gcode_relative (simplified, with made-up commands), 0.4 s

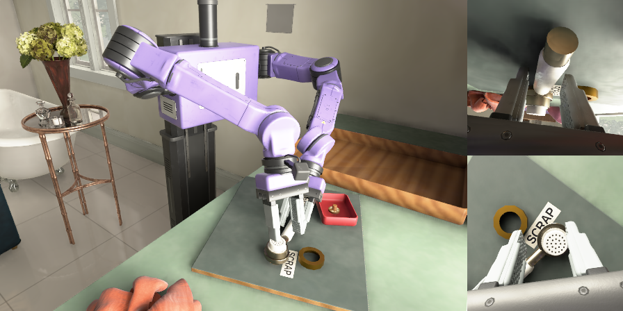R 642 -228 90, 35 -13 -93, -21 -98 6, 48. L 591 -146 34, 26 -62 -74, 92 38 0, 39. Base. Camera 957 -625 497, -70 57 -43, 63 78 1

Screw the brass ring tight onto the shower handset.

T1 G91 G1 X22.8 Y24.3 Z-5.5 A1.3 B9.6 C11.8 S76.4
T2 G91 G1 X0.2 Y-0.1 Z-0.6 A0.0 B0.0 C0.5 S21.3
